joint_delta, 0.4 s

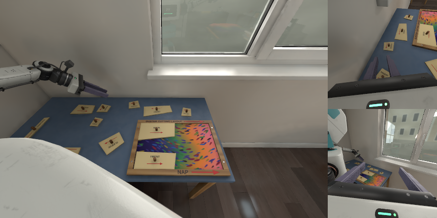R joints 88 134 -67 110 -3 80 -64, 254 -395 469, 58 80 -13, 80 -59 -8, 128. L joints 24 93 -45 71 -33 55 -81, 465 574 120, 57 -41 -71, -59 -81 0, 32. Torso joints 342. Base. Head 26 46. Camera 142 35 533, 62 31 -72, 44 -90 0

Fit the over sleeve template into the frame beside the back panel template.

R500501500500500500500500 L590413571293232720537500 E499499
